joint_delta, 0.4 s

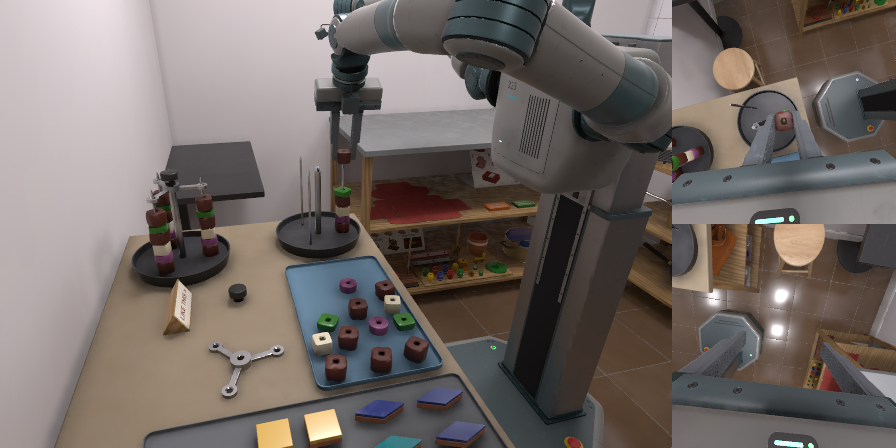R joints -6 114 17 124 -64 85 -142, 408 -444 237, 0 0 -100, 0 -100 0, 128. L joints 113 19 -100 105 -65 64 -15, 524 -67 208, -4 -32 -95, -99 11 0, 29. Torso joints 679. Base. Camera 775 837 496, -23 -87 -44, -97 25 1

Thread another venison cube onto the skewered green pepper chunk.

R497502501498501499499500 L453498465522435451519497 B500500500
